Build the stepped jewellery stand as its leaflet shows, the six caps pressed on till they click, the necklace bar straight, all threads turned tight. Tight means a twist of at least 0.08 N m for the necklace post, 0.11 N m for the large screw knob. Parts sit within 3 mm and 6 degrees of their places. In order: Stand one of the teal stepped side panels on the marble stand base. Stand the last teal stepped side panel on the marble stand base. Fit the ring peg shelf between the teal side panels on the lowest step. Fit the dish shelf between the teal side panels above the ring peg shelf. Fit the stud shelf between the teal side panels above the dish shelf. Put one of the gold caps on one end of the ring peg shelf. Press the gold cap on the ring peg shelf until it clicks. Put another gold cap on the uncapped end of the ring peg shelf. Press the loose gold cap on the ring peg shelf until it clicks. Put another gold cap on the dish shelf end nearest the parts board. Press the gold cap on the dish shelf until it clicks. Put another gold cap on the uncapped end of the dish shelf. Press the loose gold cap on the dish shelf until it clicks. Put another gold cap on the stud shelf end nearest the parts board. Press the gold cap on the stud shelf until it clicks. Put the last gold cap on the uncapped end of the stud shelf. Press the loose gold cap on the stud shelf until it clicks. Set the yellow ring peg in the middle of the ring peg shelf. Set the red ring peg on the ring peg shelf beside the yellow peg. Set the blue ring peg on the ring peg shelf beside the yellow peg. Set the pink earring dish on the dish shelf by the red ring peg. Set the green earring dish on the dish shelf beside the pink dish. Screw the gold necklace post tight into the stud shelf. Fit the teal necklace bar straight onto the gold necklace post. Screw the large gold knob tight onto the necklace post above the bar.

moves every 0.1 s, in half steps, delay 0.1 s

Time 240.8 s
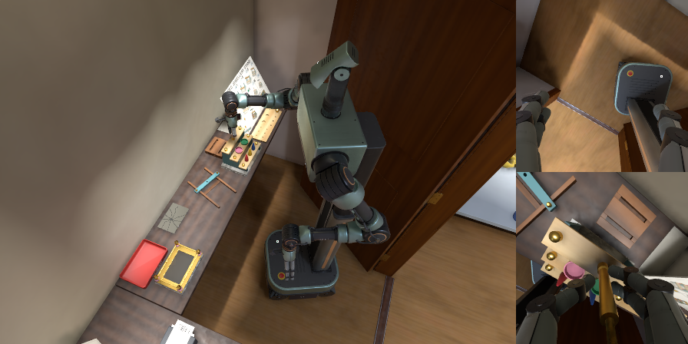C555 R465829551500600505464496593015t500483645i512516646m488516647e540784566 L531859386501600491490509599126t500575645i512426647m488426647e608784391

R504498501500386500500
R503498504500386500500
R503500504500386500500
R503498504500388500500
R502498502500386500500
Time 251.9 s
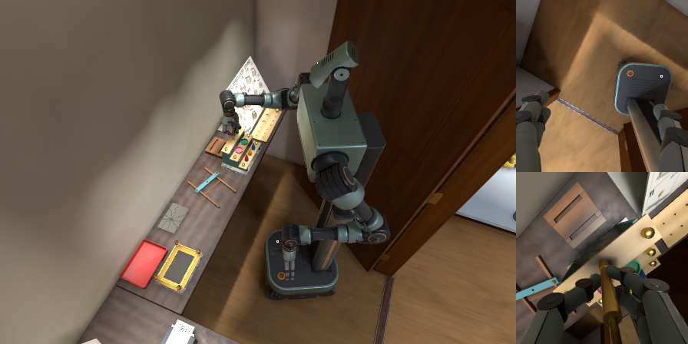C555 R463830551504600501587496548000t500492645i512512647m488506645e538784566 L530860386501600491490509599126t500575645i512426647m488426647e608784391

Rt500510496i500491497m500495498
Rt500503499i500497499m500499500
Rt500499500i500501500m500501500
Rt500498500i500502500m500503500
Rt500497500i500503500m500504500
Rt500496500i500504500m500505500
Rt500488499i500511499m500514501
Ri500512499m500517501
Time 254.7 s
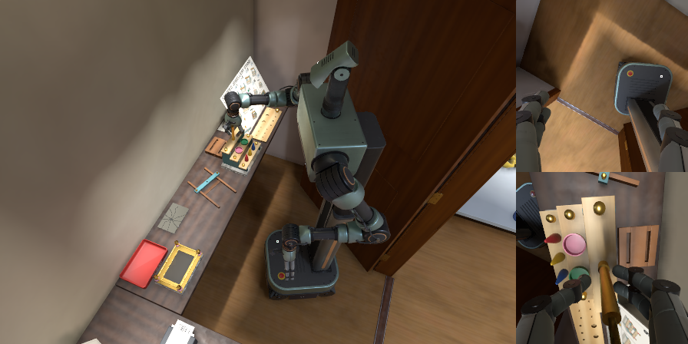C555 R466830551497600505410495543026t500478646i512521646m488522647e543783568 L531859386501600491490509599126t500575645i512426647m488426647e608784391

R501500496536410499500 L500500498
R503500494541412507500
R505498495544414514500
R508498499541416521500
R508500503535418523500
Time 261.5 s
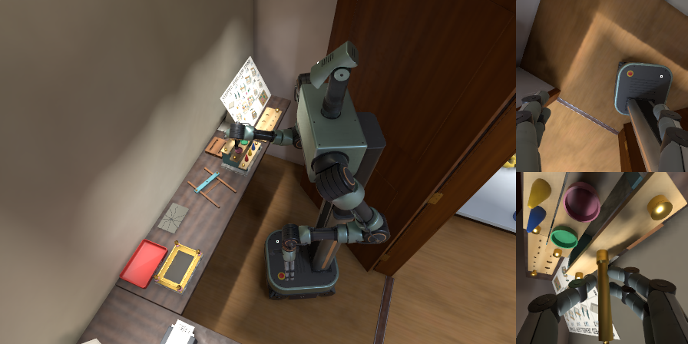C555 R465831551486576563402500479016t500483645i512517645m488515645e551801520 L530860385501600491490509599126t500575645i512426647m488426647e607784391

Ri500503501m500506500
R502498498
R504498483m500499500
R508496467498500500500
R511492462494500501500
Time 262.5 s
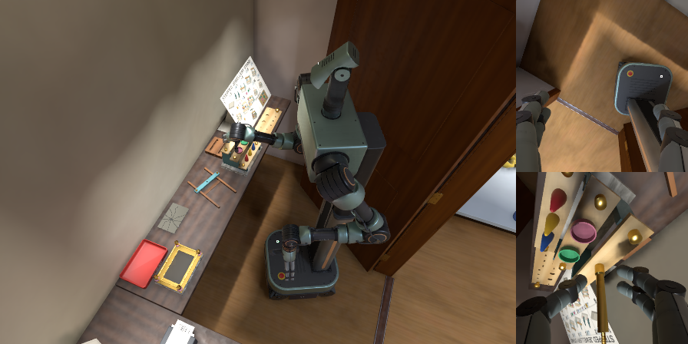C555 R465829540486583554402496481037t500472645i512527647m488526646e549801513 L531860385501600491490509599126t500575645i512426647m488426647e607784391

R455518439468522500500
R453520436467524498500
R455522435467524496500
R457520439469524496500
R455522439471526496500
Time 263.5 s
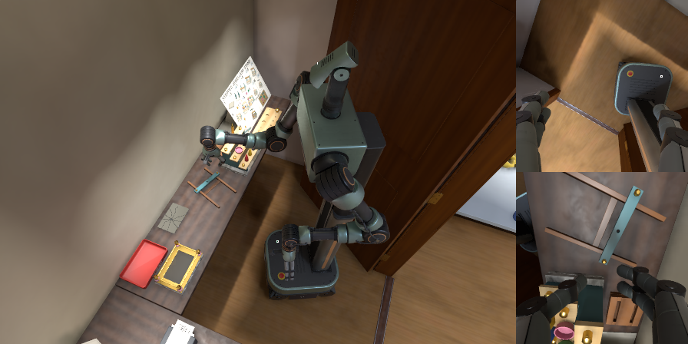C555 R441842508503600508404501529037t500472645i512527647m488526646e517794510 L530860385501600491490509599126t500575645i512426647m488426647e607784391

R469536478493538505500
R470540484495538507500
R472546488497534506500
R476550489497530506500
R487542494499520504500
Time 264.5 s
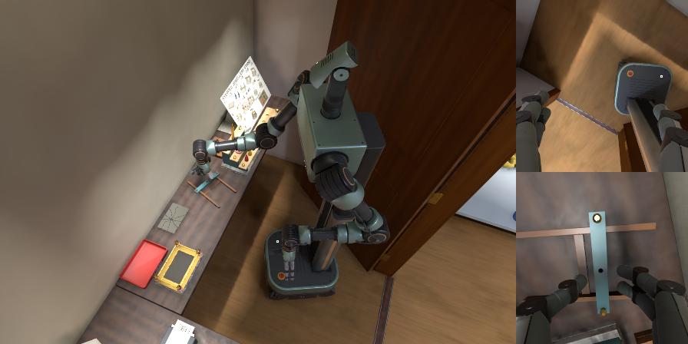C555 R430862501500600500425500566037t500472645i512527647m488526646e507789509 L530860385501600491490509599126t500575645i512426647m488426647e608784391

hold
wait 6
Rt500502500i500498500m500499500
Rt500510497i500492498m500493498
Rt500503500i500498500m500498500
Rt500510497i500492498m500492498
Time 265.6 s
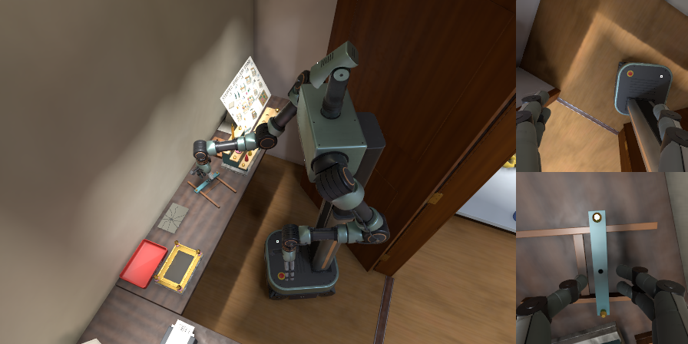C555 R430863501500600500425500566035t500473645i512526647m488526646e507789510 L530860385501600491490509599126t500575645i512426647m488426647e608784391

Rt500498501i500501501m500500501
hold
R502504500t500495502
R504514499
R506524499498500500500
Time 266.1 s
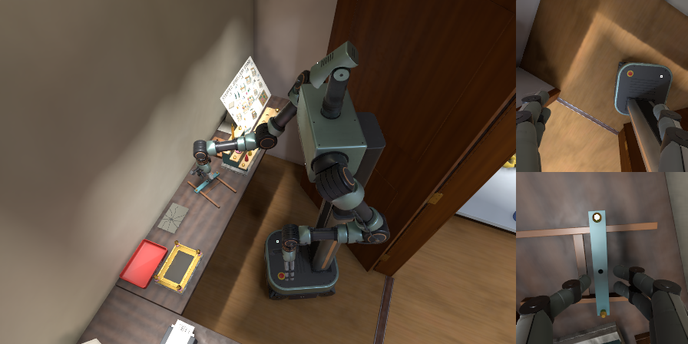C555 R430863501500600500425500566027t500478645i512522646m488522646e507789510 L530860385501600491490509599126t500575645i512426647m488426647e608784391

R504528499
R502526502
R502520500
R502512500
hold
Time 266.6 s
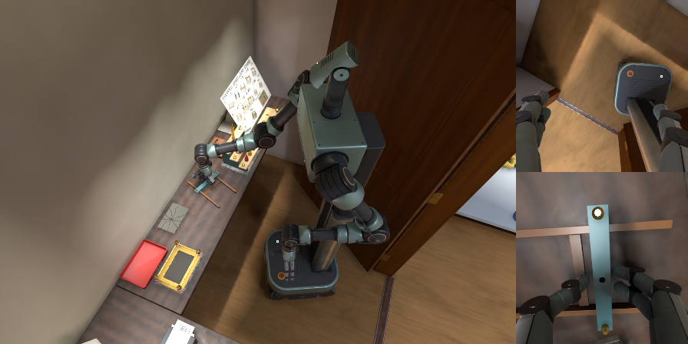C555 R430870501500600500425500566029t500476646i512523647m488522646e506788510 L530860385501600491490509599126t500575645i512426647m488426647e608784391

hold
hold
hold
Rt500505500i500495500m500496500
hold
Rt500505500i500495500m500496500
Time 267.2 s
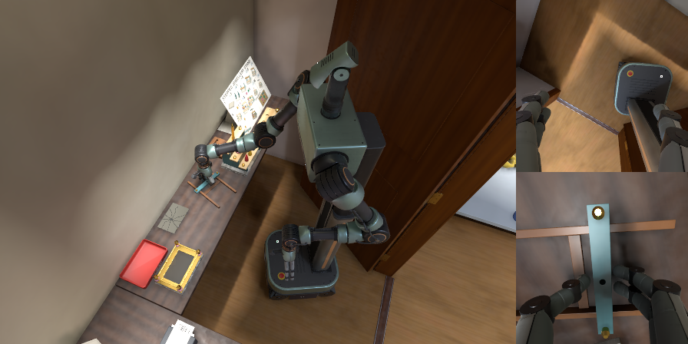C555 R430871501500600500425500566026t500478646i512521647m488521646e506787510 L530860385501600491490509599126t500575645i512426647m488426647e608784391

Rt500505500i500495500m500496500
Rt500505500i500495500m500496500
Rt500501500i500499500m500501500
Rt500508496i500494497m500495498
Rt500516493i500487495m500488496
Rt500521490i500483493m500483494
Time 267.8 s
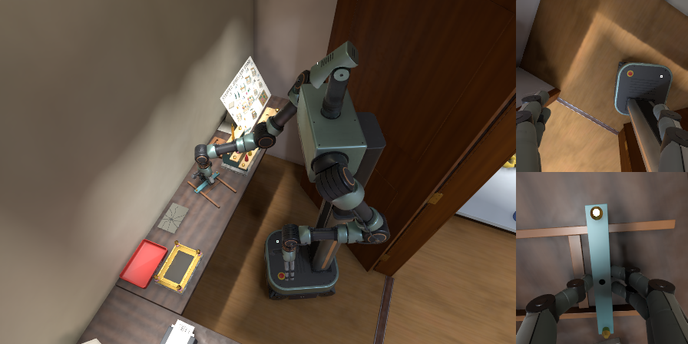C555 R430871501500600500425500566018t500483645i512517647m488518646e506787510 L530860385501600491490509599126t500575645i512426647m488426647e608784391

Rm500484494
R502490500t500520491i500483493m500484494
R502476500
R502458502
R502440502
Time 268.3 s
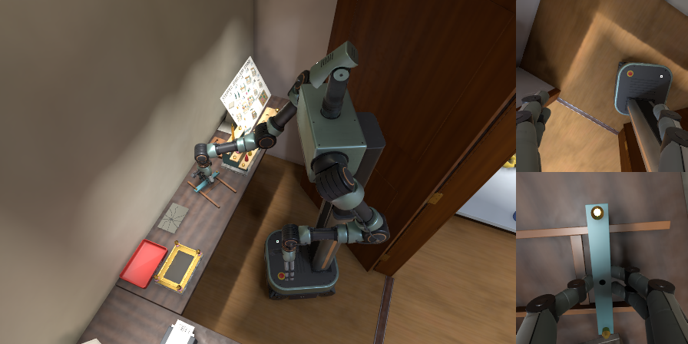C555 R430869501500600500425500566016t500483645i512517646m488517646e506788510 L530860385501600491490509599126t500575645i512426647m488426647e608784391

R502428502
R505422505500498500500
R508420513
R511420523500496500500
R517420534500494502500
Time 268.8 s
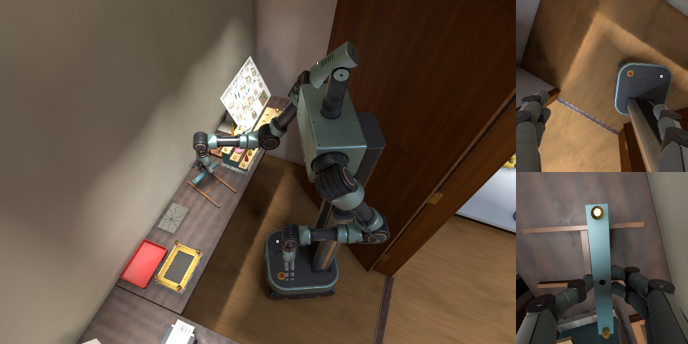C555 R431848503499600499424500565016t500483645i512517646m488517646e511791510 L530860385501600491490509599126t500575645i512426647m488426647e608784391

R523424549498490502500
R529428563498488502500
R532432574499486504500
R535434578501484504500
R535436580501484504500
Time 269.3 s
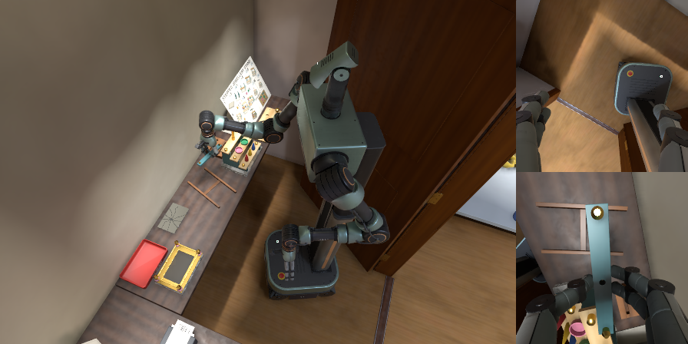C555 R437830516496600499419497558016t500483645i512517646m488517646e516793522 L530860385501600491490509599126t500575645i512426647m488426647e608784391

R535438580499484504500
R537438582499486506500
R539438579501486504500
R545436579501484504500
R552440568500486500500
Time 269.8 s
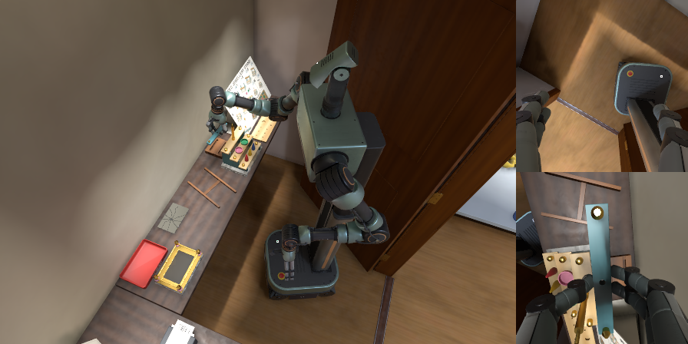C555 R447812539491600498411493545016t500483645i512517646m488517646e523788552 L530860386501600491490509599126t500575645i512426647m488426647e607784391

R562444556503486495500
R564456538505488491500
R559472520505492489500
R546488510503496492500
R527502504
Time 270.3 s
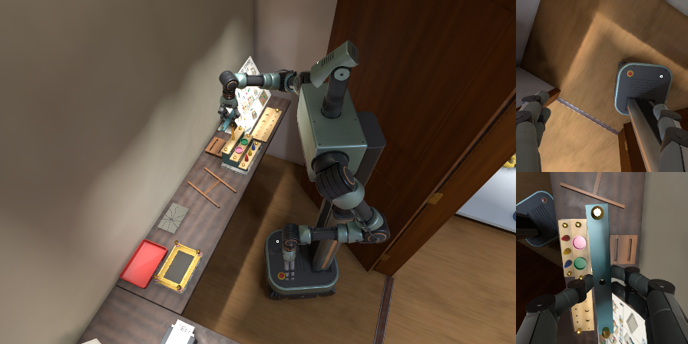C555 R463802551496600501406496535016t500483645i512517646m488517646e533768580 L530859386501600491490509599126t500575645i512426647m488426647e607784391

R512512502500498498500
R504518499
R502516498500500498500
hold
hold
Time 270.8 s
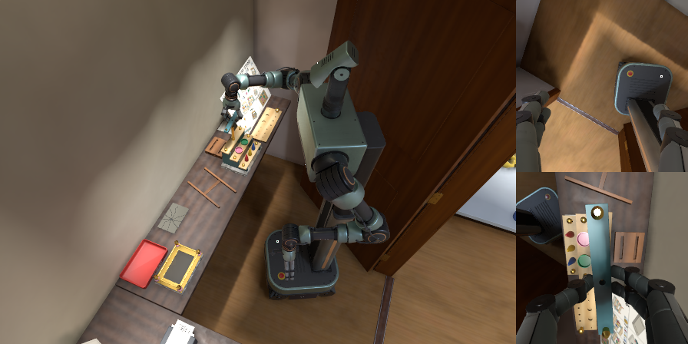C555 R465805551498600501406498534016t500483645i512517646m488517646e536765583 L530860386501600491490509599126t500575645i512426647m488426647e607784391

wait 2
R502498500
R500502500
R500510498502502502500
R499516496
R499514496
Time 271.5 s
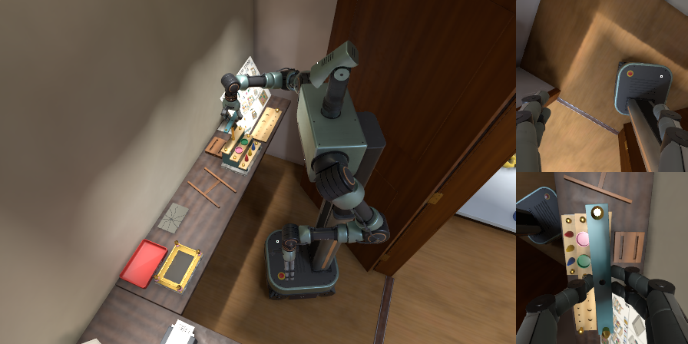C555 R465806551497600501406497535016t500483645i512517646m488517646e537767581 L530860386501600491490509599126t500575645i512426647m488426647e607784391

R500512498
R502510500
R502508500
hold
hold
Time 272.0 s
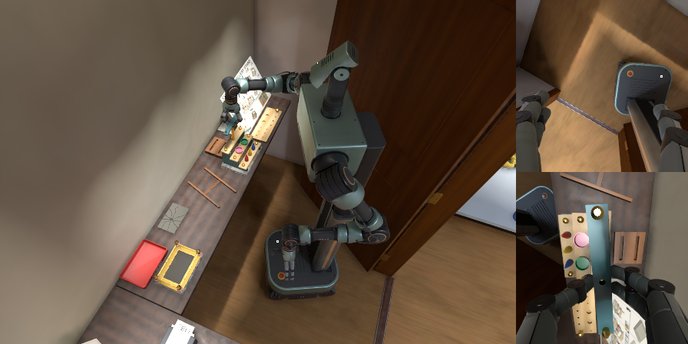C555 R464810551497600502406497535016t500483645i512517646m488517646e537770579 L530860386501600491490509599126t500575645i512426647m488426647e607784391

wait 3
R502496498
hold
hold
R502498498
hold
R502500498
R502508498
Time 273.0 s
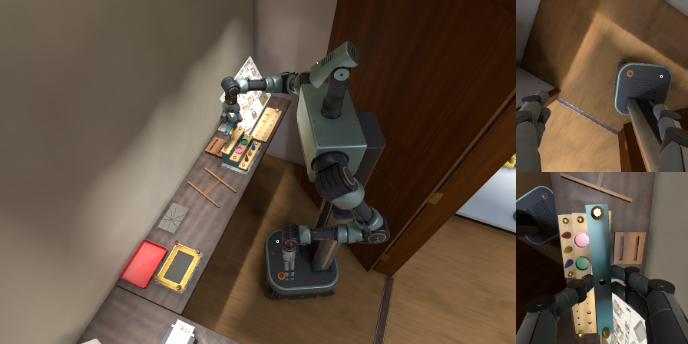C555 R464810551497600502406497535016t500483645i512517646m488517646e537770579 L530860386501600491490509599126t500575645i512426647m488426647e607784391

R504516497
R504518499
R502514498
R500508498
hold
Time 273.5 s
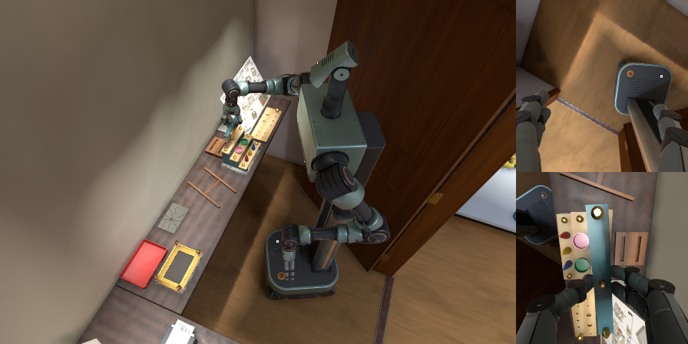C555 R464813551497600502406497535016t500483645i512517646m488517646e538773577 L530860386501600491490509599126t500575645i512426647m488426647e607784391

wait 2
Rt500510496i500491497m500491497
Rt500500499i500499500m500499500
Rt500499500i500501500m500502500
Rt500498500i500503500m500503500
Rt500497500i500504500m500504500
Rt500494500i500507500m500506500
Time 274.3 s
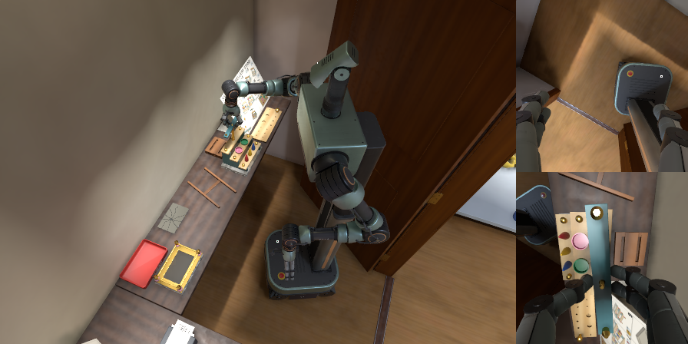C555 R464814551497600502406497535020t500481645i512518647m488518646e538773577 L530860386501600491490509599126t500575645i512426647m488426647e607784391

Rt500494500
Ri500504500
hold
hold
R502492500
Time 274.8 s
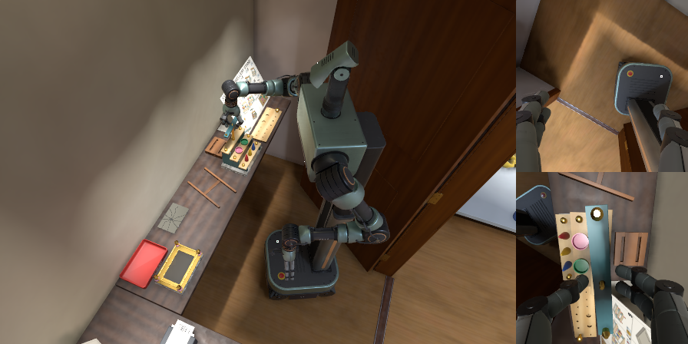C555 R464814551497600502406497535033t500474645i512525647m488525646e538773577 L530860386501600491490509599126t500575645i512426647m488426647e607784391

R502482502
R504470512499498496500
R506462529499494490500
R511466555498486484500
R516480576497478480500
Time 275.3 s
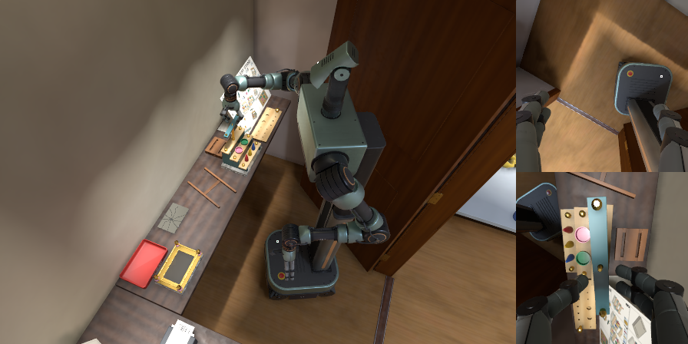C555 R465808555502600501405502532033t500474645i512525647m488525646e537767581 L530860385501600491490509599126t500575645i512426647m488426647e607784391

R520496590495472478500
R524514590493468479500
R528526585494466483500
R529532581492464485500
R532538574490464489500
